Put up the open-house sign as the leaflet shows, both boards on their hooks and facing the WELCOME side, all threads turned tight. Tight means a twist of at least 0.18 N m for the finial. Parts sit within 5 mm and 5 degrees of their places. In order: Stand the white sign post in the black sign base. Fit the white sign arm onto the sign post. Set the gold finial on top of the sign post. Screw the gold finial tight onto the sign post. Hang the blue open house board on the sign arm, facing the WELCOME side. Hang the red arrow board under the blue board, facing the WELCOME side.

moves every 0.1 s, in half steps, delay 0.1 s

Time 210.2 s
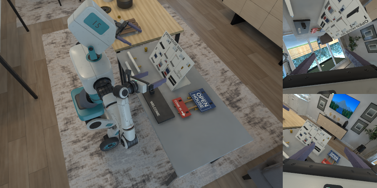C556 R518697417570532564572468438128e480739336 L486711520584519449555477581128e384753578

hold
R500496500 L500496500
R500488500e500488500 L500488500e500488500
R500474500e500476500 L500476500e498474499
R500462500e500464500 L500462500e500462500
R500454500e501452498 L500454500e503454503
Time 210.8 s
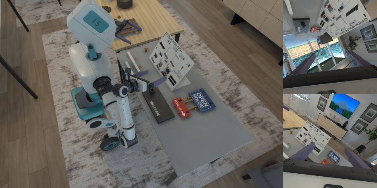C556 R518691417570532564571468438128e480734336 L486705520584519449555477581128e385748578

R500452500e501450498 L500452500e505454504
R500456500e501456498 L500456500e502458501
R500456500e500458500 L500456500e502458501
R500458500e500458500 L500458500e500458500
R500462500e500462500 L500462500e498462499
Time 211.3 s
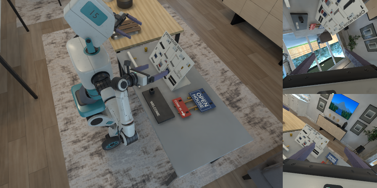C556 R518679417570532564571468438128e480721336 L486692520584519449555477581128e385735579

R500462500e500464500 L500462500e500462500
R500464500e499464502 L500462500e498462499
R500460500e500460500 L500460500e500460500
R500460500e500460500 L500460500e500460500
R500460500e500460500 L500460500e500460500
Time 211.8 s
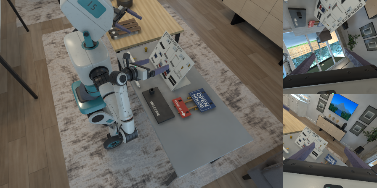C556 R518668417570532564571468438128e480710336 L486682520584519449555477581128e385725579

R500462500e500462500 L500462500e500462500
R500464500e500466500 L500464500e498464499
R500464500e499466502 L500464500e499464498
R500468500e499472504 L500468500e495466496
R500480500e499482504 L500478500e493476496
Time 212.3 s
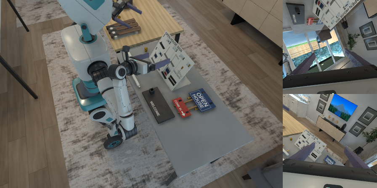C556 R518658417570532564572468438128e480700336 L486672520584519449555477581128e385714578

R500492500
hold
hold
hold
hold
R504512507500494500488
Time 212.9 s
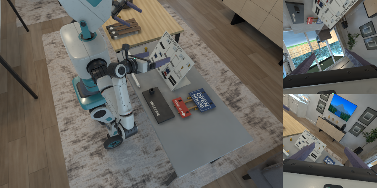C556 R518657417570532564572468438128e480700336 L486671520584519449555477581128e384713578

R510530515498486499464
R518548526496476499500
R524562534496470501460
R526574539495466503461
R526582541493466502463
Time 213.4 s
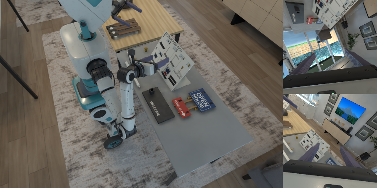C556 R523669423556535575582467454073e476715342 L486671520584519449555477581128e384713578

R525588544491474508500
R526590547492482514500
R526592549492490521500
R523592550489496524500e502476484
R516592552489500524500
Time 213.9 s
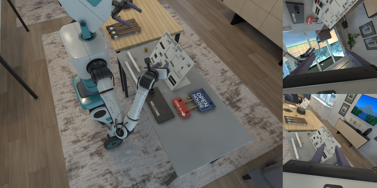C556 R530694436535546582593476474046e474717342 L486671520584519449554477581128e384713578

R509592555489502524500
R499590556488498521500
R490590555489494518500
R480586557490490514500
R467582557491484510500
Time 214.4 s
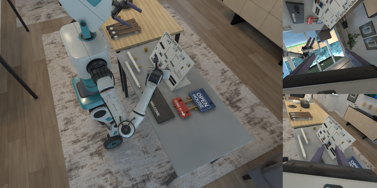C556 R530719452521560577597492479046e481709341 L486671520584519449554477581128e384713578

R461580556493480509500
R455580556494480507500
R449578556495478505500
R443574553495476503500
R438570551495476503500
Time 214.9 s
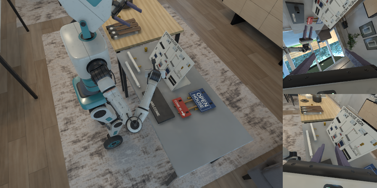C556 R517742468502566575600498499046e486720352 L486671520584519449554477581128e384713578

R434570548495476503500
R429566546496474501500
R423562545496474499500
R421560542496474499500
R421562542496476501500
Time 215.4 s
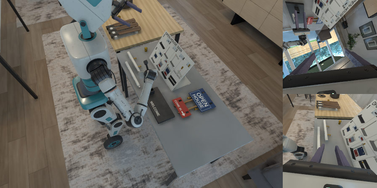C556 R498760481484569571597499523046e486732365 L486671520584519449554477581128e384713578

R425562543496478501500
R431560545496480499500e485540554
R448558545498486499500
R464554546500492500500
R479542538
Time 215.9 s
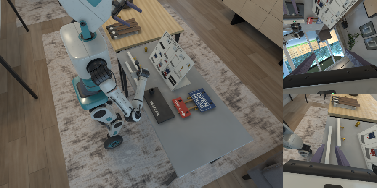C556 R480777493471571565592500540046e482741378 L486671520584519449555477581128e384713578

R486530527
R494516515
hold
hold
hold
hold
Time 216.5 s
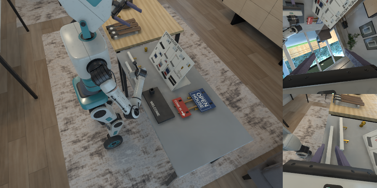C556 R477782498471570565591500541046e481743382 L486671520584519449555477581128e384713578

R495514511
R490526522
R487532530
R487534532498502499500
R488530528
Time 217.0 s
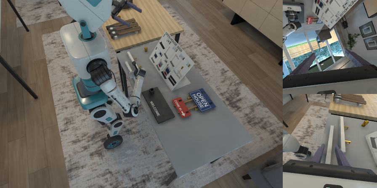C556 R475789504471571565591500540046e478746387 L486671520584519449555477581128e384713578

R492524521500500500500
R497512512
hold
hold
R501500498500500500460
R500500500500500500460
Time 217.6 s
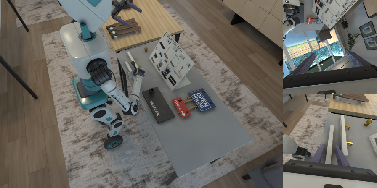C556 R474792507471571565591500541046e478747390 L486671520584519449555477581128e384713578

R500500500500500500460
hold
R500500500500500500466
hold
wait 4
R500474500
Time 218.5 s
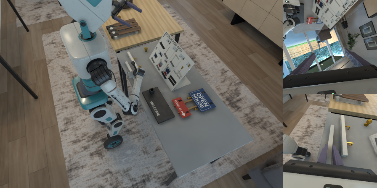C556 R474792507471571565591500541019e478747390 L486671520584519449555477581128e384713578

R500446500
R504424495496506505500
R507416490495512511500
R511430484493518517500
R514450481490522522500e504498499
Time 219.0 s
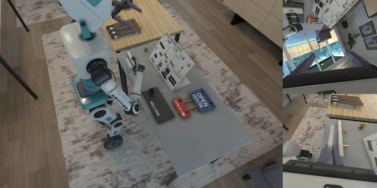C556 R475775505472571564594506534019e482744390 L486671520584519449555477581128e384713578

R517460478487526525500
R517464478487526525500
R517464478487526523500
R519464476487526523500
R517464476487526523500
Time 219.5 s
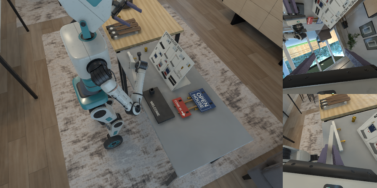C556 R479764499471572563595531508019e483743389 L486671520584519449555477581128e384713578

R517466478487526523500
R517468478488526526500
R517470478488528526500
R517472478487528523500
R517474478487526523500
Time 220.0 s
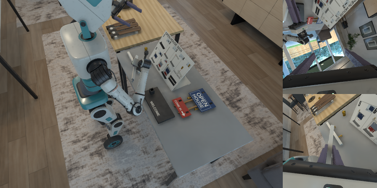C556 R484756493470573562583551480019e485742388 L486671520584519449555477581128e384713578

R519476476487526523500
R519478476487528523500
R517480478489528524500e499500498
R517482478490526522500
R517482478489526524500
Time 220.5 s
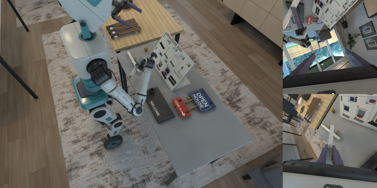C556 R489749486470573561561564454019e486741386 L486671520584519449555477581128e384713578

R519482476487528523500
R517482476487528523500
R517482476490528522500
R517482476489526524500
R519482476489526524500e513486485
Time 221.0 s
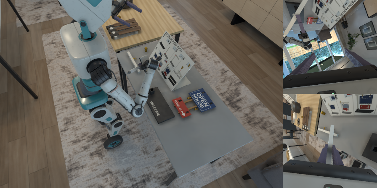C556 R494744479469573561528568433019e488739384 L486671520584519449555477581128e384713578

R519482478487528523500e518476474
R519482476489528524500e513480477
R517482476490528522500
R517482476490528522500
R519482476489528524500e516476473
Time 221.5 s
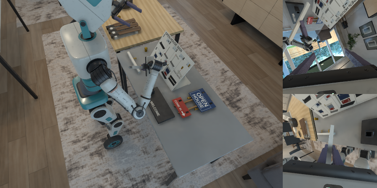C556 R499740473470573561497564423019e491735379 L486671520584519449555477581128e384713578

R519482476489528524500e518470468
R519484476489528524500e509480476
R519484476491528524500
R519488476490526522500
R517492476490526522500
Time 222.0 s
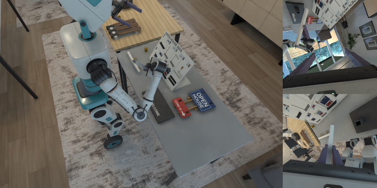C556 R504735467470572562463551423019e493730372 L486671520584519449555477581128e384713578

R519492476489528524500
R520494474489528524500
R520496474491528524500
R517500476491528524500
R519500476490528522500
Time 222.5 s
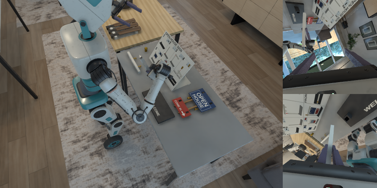C556 R510734460470572563434532432019e492728367 L486671520584519449555477581128e384713578

R519500476490528522500
R520502474491528524500
R520504474491528524500e491500489
R519510476491526523500e491500489
R516518480490524520500e489500487
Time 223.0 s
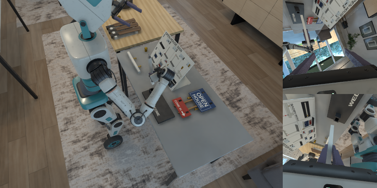C556 R515734453471571565413509451019e490726363 L486671520584519449555477581128e384713578

R510532486494514513500
R504542495
R500530500500502500500
R500510500
hold
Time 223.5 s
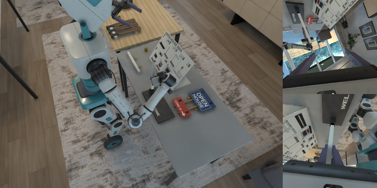C556 R517742451472571565408500460019e487728361 L486671520584519449555477581128e384713578

hold
R500508500
R500516500
R500518500499500502500
R500514500
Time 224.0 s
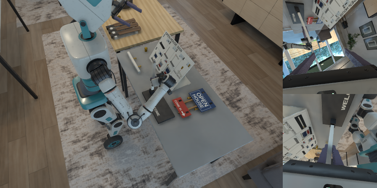C556 R517745451471571565408500460019e486729361 L486671520584519449555477581128e384713578

R500510500
R500510500
hold
hold
hold
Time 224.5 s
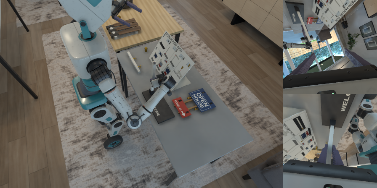C556 R517747451471571564408500460019e485729361 L486671520584519449555477581128e384713578

R501512498
R501524498
R500530500
R500530500
R498530499
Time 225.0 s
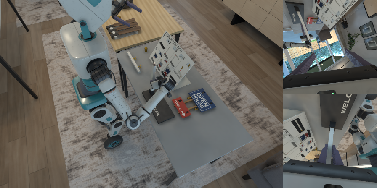C556 R517753451471571565409500460019e483731361 L486671520584519449555477581128e384713578

R500528500
R500516500
hold
hold
R500502500500500500523
hold
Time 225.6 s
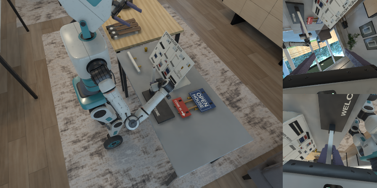C556 R517757451471571565408500460019e482732360 L486670520584519449555477581128e384713578

hold
hold
hold
hold
hold
hold
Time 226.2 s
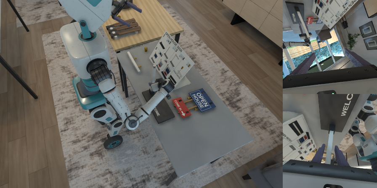C556 R517757451471571565408500460042e482732360 L486671520584519449555477581128e384713578

hold
hold
hold
R506486487 L498522506501502502496
R512470472e507490491 L494546513504506507487
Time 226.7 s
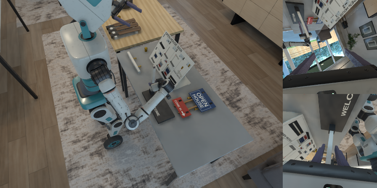C556 R517757450471571565409500460042e482731360 L486671521584519449555477580128e383714578

R516454457 L490572520507510512500
R513446446501502498500 L488594528508512515490
R499448431500506492500 L485606531510514517500
R479456421501510488500e440482439 L485608531510514517490
R468460416502514486500e419498450 L485608531510514517500
